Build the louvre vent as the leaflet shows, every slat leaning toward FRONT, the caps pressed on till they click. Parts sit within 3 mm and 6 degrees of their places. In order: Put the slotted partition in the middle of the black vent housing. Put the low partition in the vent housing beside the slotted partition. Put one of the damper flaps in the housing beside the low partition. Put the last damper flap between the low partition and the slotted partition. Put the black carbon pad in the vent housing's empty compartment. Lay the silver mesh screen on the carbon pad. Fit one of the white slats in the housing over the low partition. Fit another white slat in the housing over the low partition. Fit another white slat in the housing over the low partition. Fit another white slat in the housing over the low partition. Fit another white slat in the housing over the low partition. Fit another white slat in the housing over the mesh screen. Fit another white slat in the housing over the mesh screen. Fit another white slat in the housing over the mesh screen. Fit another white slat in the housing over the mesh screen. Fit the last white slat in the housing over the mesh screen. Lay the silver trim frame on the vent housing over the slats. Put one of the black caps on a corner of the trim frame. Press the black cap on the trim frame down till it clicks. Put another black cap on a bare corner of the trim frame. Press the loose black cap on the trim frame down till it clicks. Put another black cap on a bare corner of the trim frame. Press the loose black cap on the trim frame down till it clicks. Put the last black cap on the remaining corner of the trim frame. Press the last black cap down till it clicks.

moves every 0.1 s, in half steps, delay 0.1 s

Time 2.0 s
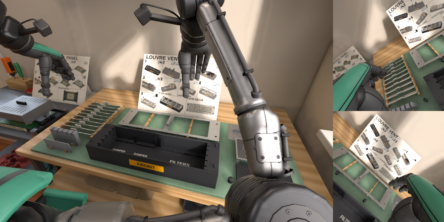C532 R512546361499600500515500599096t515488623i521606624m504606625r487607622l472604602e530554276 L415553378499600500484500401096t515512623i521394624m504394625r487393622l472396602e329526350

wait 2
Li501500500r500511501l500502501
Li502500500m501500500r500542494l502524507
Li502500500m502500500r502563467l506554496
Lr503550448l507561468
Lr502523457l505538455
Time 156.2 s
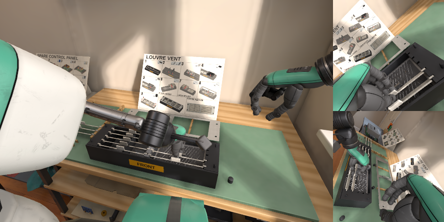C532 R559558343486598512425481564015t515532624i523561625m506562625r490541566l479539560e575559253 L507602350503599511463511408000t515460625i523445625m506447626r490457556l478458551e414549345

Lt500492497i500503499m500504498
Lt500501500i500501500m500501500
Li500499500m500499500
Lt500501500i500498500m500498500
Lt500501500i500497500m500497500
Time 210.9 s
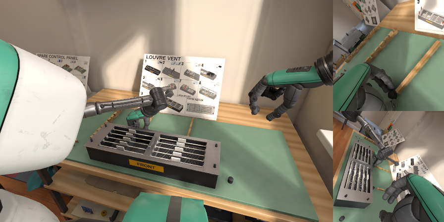C532 R559558343485598513425481564020t515529625i523564625m507564626r490540566l479540559e575559253 L470618401495600503582506443020t515470625i523435625m506435625r490460566l478461560e419565345

hold
Lt500495500i500504500m500505500
hold
Lt500495500i500504500m500505500
Lt500495500i500504500m500505500
Lt500500499i500504500m500505500
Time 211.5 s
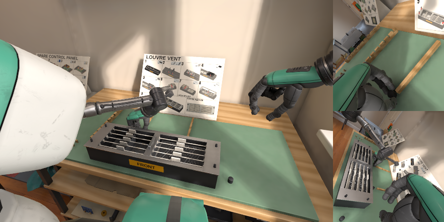C532 R559558343485598513425481564020t515529625i523564625m507564626r490540566l479540559e575559253 L470618401495600503582506443012t515466625i523439625m506440625r490460566l478461560e419565345

Lt500498499i500501500m500501499
Lt501492497i500502499m500502498r500500499l501500499
Lt501485496i499503499m500504498r500500497l501500497
Lt501484495i499506498m500506497
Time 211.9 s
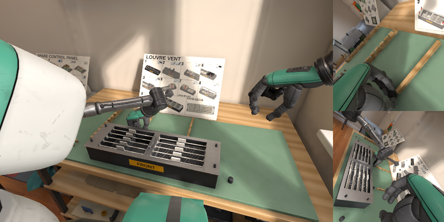C532 R559558343485598513425481564020t515529625i523564625m507564626r490540566l479540559e575559253 L470618401495600503582506443010t515466624i524441625m506442625r490460566l478461559e419565345

Lm500507497r500500497l501500497
Lt501487496i499508497r500500497l501499497
hold
L500490500r500500497l500500498
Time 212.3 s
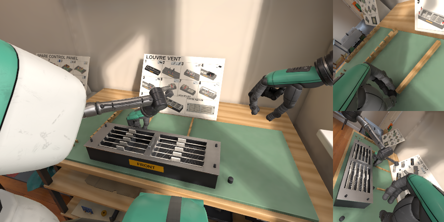C532 R559558343485598513425481564020t515529625i523564625m507564626r490540566l479540559e575559253 L470618401495600503582506443008t515464624i524440625m506441625r490460562l479461556e419565345

L500476498i498506498l500500498
L500464498502506500500r500499497l500500498
L498456498500518500500
L498452500500528500500
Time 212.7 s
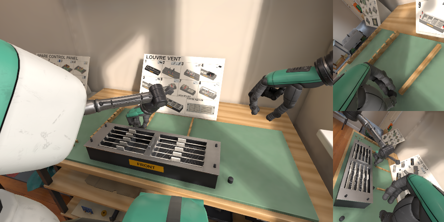C532 R559558343485598513425481564020t515529625i523564625m507564626r490540566l479540559e575559253 L470614401495600503581506442008t515464624i524441625m507442625r491460559l479460553e418563345

L498452500500534500500r499499499l500499499
L498456498500536500500
L496454499500538500500
L491456495500538500500r500499499l500499499e449472508
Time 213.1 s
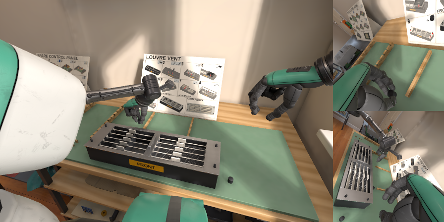C532 R559558343485598513425481564020t515529625i523564625m507564626r490540566l479540559e575559253 L470604401496600504565506424008t515464624i523441625m507442625r490459557l479460552e410558347

L483458492500538500500e438472505
L474466490498538500500
L468474489498538498500
L462482487500538498500
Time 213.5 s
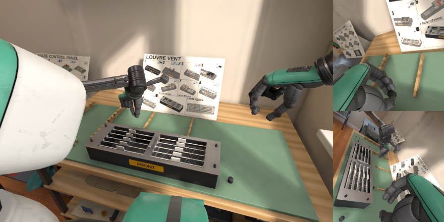C532 R559558343485598513425481564020t515529625i523564625m507564626r490540566l479540559e575558253 L467595400497600505541506409008t515464624i523441625m507442625r490458556l478459551e397553349

L458490486500536500500
L457494484500536500500
L457498484500538500500
L457500484498538500500e420502479
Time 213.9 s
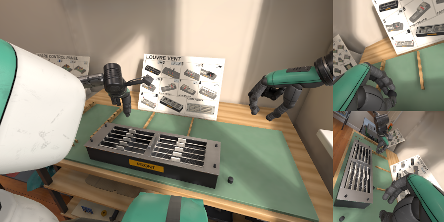C532 R559558343485598513425481564020t515529625i523564625m507564626r490540566l479540559e575558253 L458593397499600506515506401008t515464624i523441625m507442625r490458556l478459551e380553348

L457500484498538498500
L457500484500538498500
L455500484500538500500
L457498484500538500500
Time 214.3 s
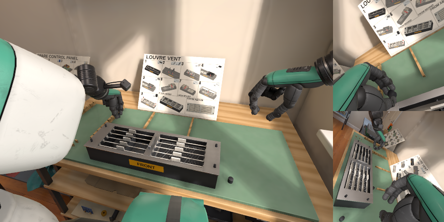C532 R559558343485598513425481564020t515529625i523564625m507564626r490540566l479540559e575558253 L449593394501600506486506401008t515464624i523441625m507442625r490458556l478459551e363555343

L457498484498538498500
L464504487498532498500
L472512490500522500500
L485512494500512500500
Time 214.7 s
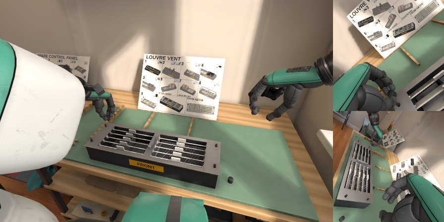C532 R559558343485598513425481564020t515529625i523564625m507564626r490540566l479540559e575558253 L441593390502600505460505408008t515464624i523441625m507442625r490458556l478459551e350558336

hold
L498500500500502500500
hold
L500500500
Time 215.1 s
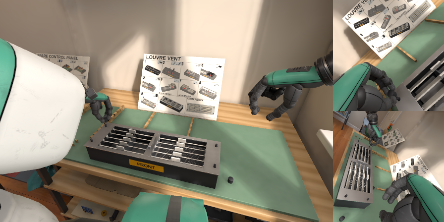C532 R559558343485598513425481564020t515529625i523564625m507564626r490540566l479540559e575558253 L439595390502600505455505411008t515464624i523441625m507442625r490458556l478459551e347559334

L500502498
L497506494504500499500
L495510493506500499500
L497512496
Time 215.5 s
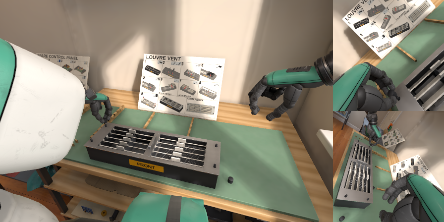C532 R559558343485598513425481564020t515529625i523564625m507564626r490540566l479540559e575558253 L438595389503600506455507411008t515464624i523441625m507442625r490458556l478459551e347559333

L500510500
L500508500
L500508500e498496498
L500510500
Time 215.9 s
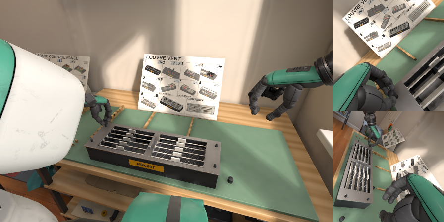C532 R559558343485598513425481564020t515529625i523564625m507564626r490540566l479540559e575558253 L438598389503600508454508411008t515464624i523441625m507442625r490458556l478459551e346560333

L500510500
L500508500
L500504500
hold
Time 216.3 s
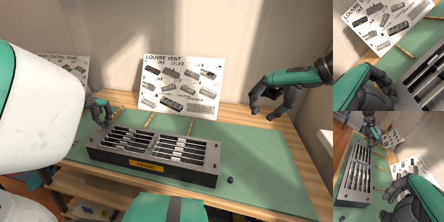C532 R559558343485598513425481564020t515529625i523564625m507564626r490540566l479540559e575558253 L438600389503600507454508411008t515464624i523441625m507442625r490458556l478459551e346560333

hold
Lt501493498i500504499m500504499
Lt500501500i500501500m500501500
Li500499500m500499500
Lt500501500i499498500m500498500
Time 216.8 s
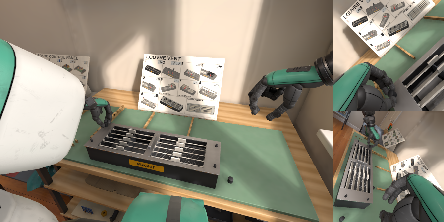C532 R559558343485598513425481564020t515529625i523564625m507564626r490540566l479540559e575558253 L438600389503600507454508411009t515465624i524440625m507441626r490458556l478459551e346560333

Lt500501500i500497500m500497500
Lt500502500i500497500m500497500
Lt500504500i500496500m500496500
Li500499500r500501502l500501501
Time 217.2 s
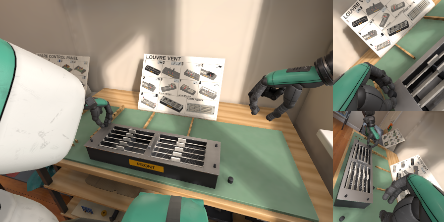C532 R559558343485598513425481564020t515529625i523564625m507564626r490540566l479540559e575558253 L438600389503600507454508411014t515467625i524437625m507438626r490458556l478459551e346560333

Lr500501504l500501503
Ll501503504
L500494498t500501500r500501506l501501505
L500482498
